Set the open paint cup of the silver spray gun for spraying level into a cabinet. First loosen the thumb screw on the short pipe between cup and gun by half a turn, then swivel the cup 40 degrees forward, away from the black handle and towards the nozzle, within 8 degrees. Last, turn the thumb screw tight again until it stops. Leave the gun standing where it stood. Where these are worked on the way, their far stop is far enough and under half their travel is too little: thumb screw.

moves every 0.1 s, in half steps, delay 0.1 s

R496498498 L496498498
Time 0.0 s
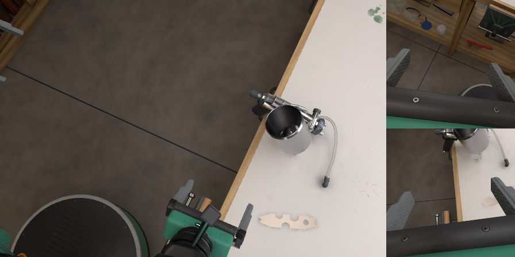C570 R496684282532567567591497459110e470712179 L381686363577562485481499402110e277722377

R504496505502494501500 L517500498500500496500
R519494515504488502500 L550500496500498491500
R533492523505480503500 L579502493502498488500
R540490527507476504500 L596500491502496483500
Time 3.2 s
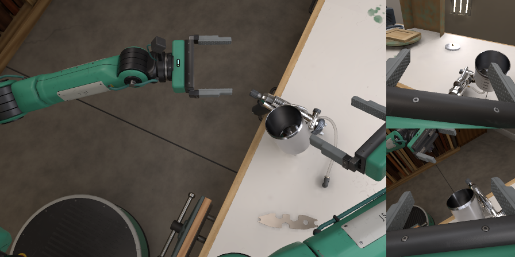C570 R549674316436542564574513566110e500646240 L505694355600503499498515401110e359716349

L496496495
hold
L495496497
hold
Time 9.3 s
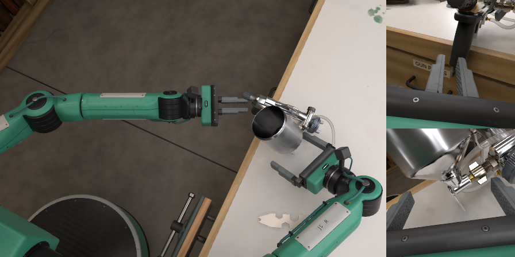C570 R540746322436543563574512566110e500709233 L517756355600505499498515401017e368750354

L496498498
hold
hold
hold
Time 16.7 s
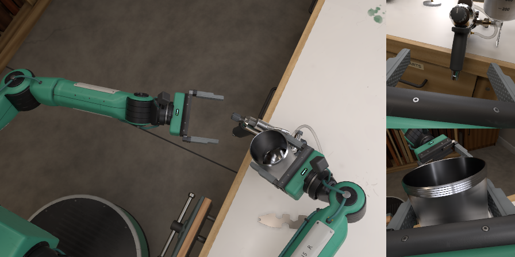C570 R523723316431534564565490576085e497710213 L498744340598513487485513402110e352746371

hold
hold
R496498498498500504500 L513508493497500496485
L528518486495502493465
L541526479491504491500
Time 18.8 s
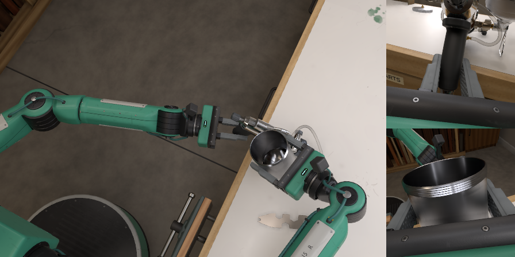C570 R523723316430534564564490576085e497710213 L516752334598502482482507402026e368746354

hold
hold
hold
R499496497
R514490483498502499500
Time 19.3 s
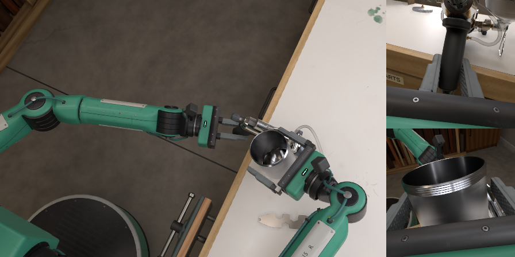C570 R523723316430533563565492576109e497710213 L516752334598502482482508402026e368747354

R531482465
R546482450496500503500 L496494503501498503500
R552490444490498506500 L496490503503498506500
R549508445484500509500 L495488502504498509500
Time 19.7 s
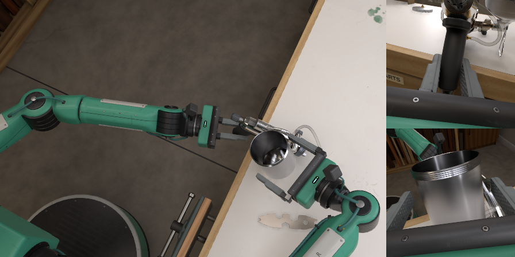C570 R531721308430534563565494576109e497708215 L516752334598504482482508402026e368744355

R541526447478500511500 L493486501505498507500
R527548463481500510500 L492486498507500508500
R515560481484500507500 L494488499505500507500
R502560496490498506500 L494490499
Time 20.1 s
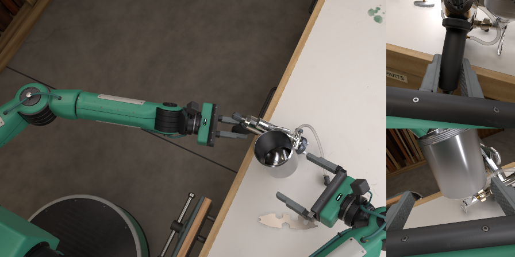C570 R539728300428537558565509575109e498708220 L516750334598511483482510402026e368735356

R495548504
R494528506498500499500 L496496500501500498500
R496508500
hold
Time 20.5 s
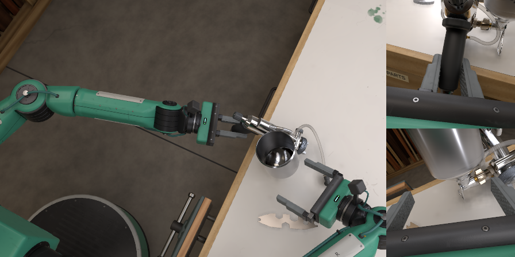C570 R540737300426537557564513575109e499710222 L516750335598512483482510402026e368734356

hold
R490514501498496499500
R485532503497494501500
R477540505499494502500
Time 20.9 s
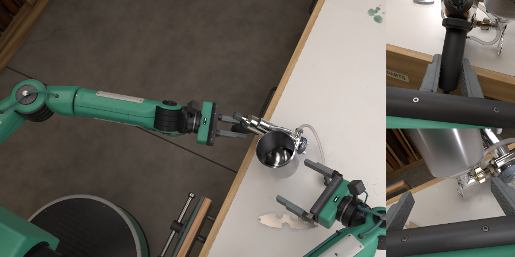C570 R539739301426538555563513576109e499711223 L515750335598512483482511402026e368734356

R469538506500498500500
R468524508
R471512507
R474506506
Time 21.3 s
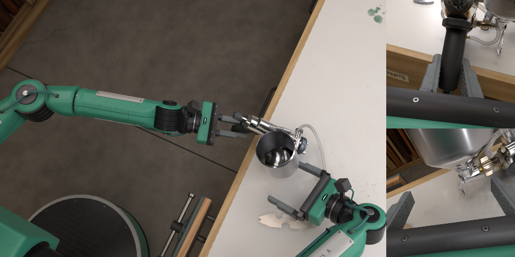C570 R534746302425538554562513577109e499713219 L515750335598512483482511402026e368734356

R474504506
R473504508
R469504510
R466506511
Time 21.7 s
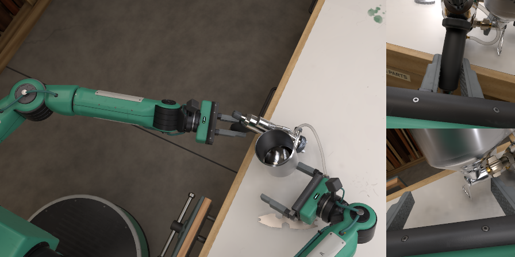C570 R530748303426538555563513576110e498714214 L515750336598512484482511402026e368734357

R470500509
R474498506
R475498504
R482498504
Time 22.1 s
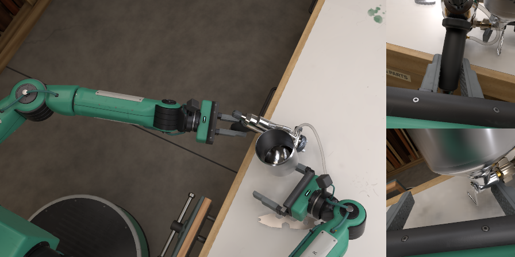C570 R526749305425538555563514576110e498715212 L515750336598512484483510402026e368735357

hold
R491496500
hold
R494494499
R510492494
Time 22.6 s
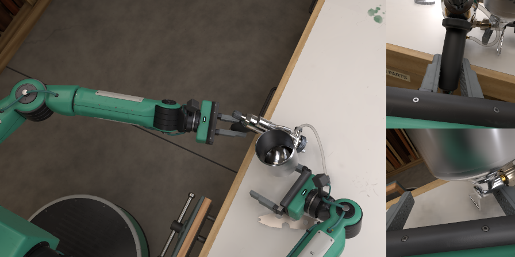C570 R525749306425538555563514576110e497715212 L515750335598512483482510402026e368735357

R526488489e509492537
R543482485
R551476482
R543468487
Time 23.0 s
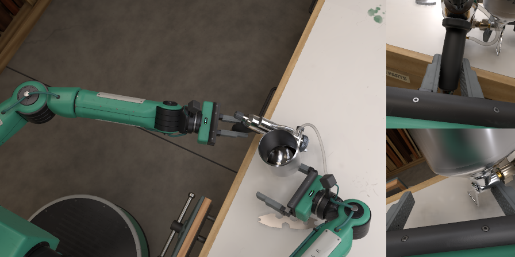C570 R531748303424538553562514578109e499713219 L516750335598512485484510402025e369736356

R529460493
R507460499
R495462502
R492474502
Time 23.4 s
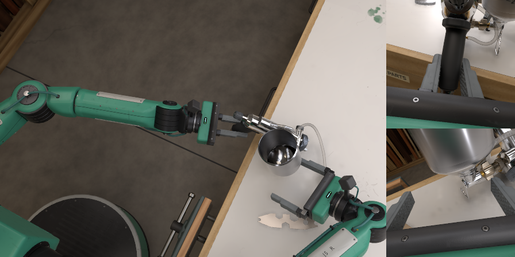C570 R536741303425538554562514577109e499711222 L516750335598512484483510402025e368736356

R494488499
R496496498
hold
R496498498
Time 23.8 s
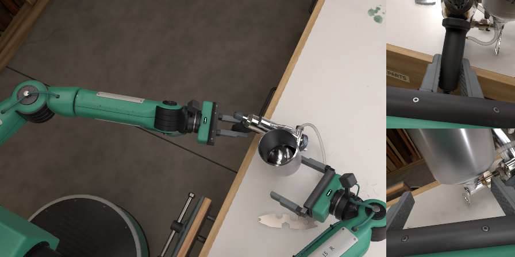C570 R536739303425538554562513577109e499710222 L516750335598512484483510402025e368736356

R502512501500496500500
R507528504500492500500
R502534505
R494528503
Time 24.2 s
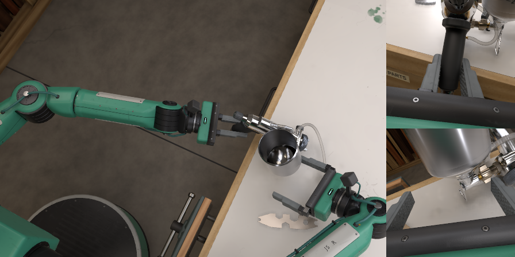C570 R537744304423538551559514579109e500711228 L516750335598512484483510402025e368736356

R482520499
R476512503501500498500
R474506506
R473502508
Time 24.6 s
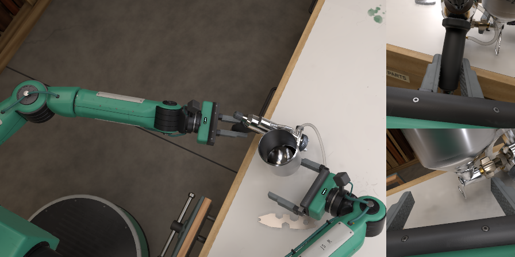C570 R534747305423538551559513579110e499712224 L516750335598512484483510402025e368736356

R471504507
R467506507
R466506508 L502496492
R463506509
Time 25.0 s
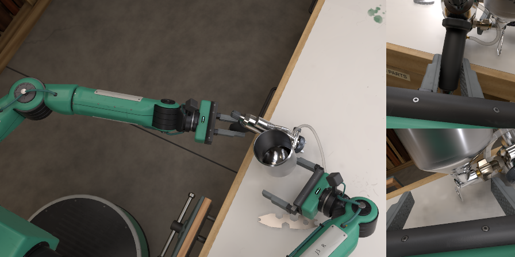C570 R531748306425538555562511577110e499713219 L514750336598512483481511402026e367734358

R459508512
R470504504
R481500501
R485498498499494502500
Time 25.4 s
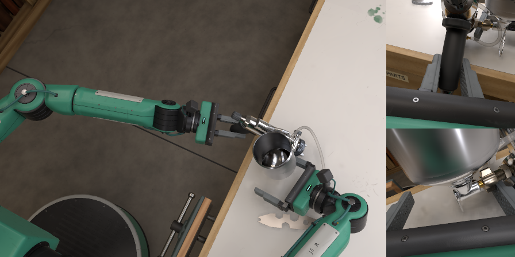C570 R527749308424538553561512578110e498714217 L514750334598512482480511403026e368733357

R487498499
hold
R489498499
R504496493
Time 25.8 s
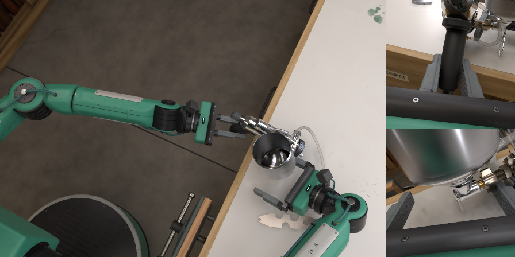C570 R527749308424538553561512578110e498714217 L514750334598512482481511403026e368734357

R521492487
R537486482
R547478480
R539470487
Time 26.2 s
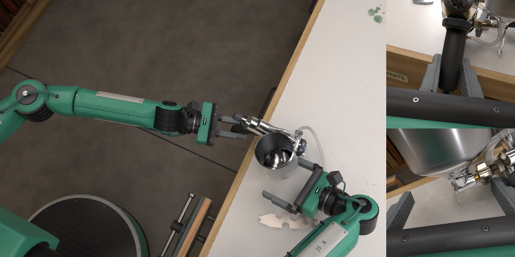C570 R534747305423538551559513580109e499712225 L515750334598512483482511402026e368734356

R523462495
R507460499
R495460502
R492474502
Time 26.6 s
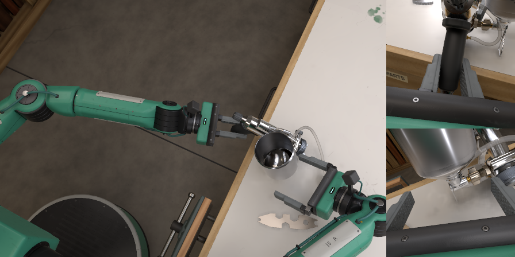C570 R538740304423538551559513580109e500710229 L515750334598512483481511402026e368734356

hold
hold
hold
R485510485500508500500
